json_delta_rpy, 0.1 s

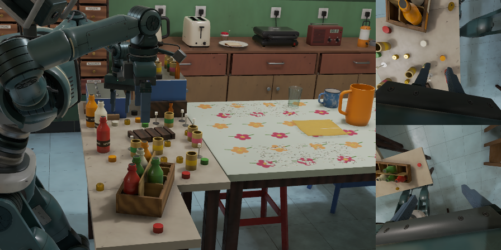R 306 -371 429, 0 0 -100, 0 -100 0, 110. L 305 249 216, -4 -8 -100, -95 32 1, 40. Base. Camera 157 -1558 838, 20 91 -35, 98 -20 5

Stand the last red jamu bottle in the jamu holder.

{"left": {"position": {"x": -8.8, "y": 22.5, "z": -1.5}, "rotation": {"roll": -0.4, "pitch": 0.1, "yaw": -0.1}}}
